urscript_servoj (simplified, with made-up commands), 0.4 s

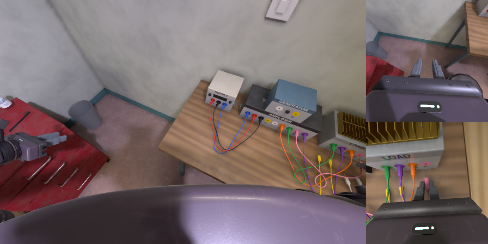R joints 8 94 -85 58 15 21 126, 242 -809 839, 43 -25 -87, -50 -86 0, 12. L joints 43 119 -84 119 -4 19 75, 384 453 987, 65 -31 -70, -43 -90 0, 27. Torso joints 780. Base. Camera 121 -5 1476, 53 -3 -85, -6 -100 0
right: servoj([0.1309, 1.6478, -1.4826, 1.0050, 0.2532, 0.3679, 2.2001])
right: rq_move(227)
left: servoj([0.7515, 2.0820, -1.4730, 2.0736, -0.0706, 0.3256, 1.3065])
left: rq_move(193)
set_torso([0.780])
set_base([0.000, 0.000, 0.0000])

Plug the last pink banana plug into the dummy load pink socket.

right: servoj([0.1397, 1.6351, -1.4696, 0.9871, 0.2387, 0.3612, 2.2005])
right: rq_move(255)
set_base([0.000, 0.000, 0.0001])
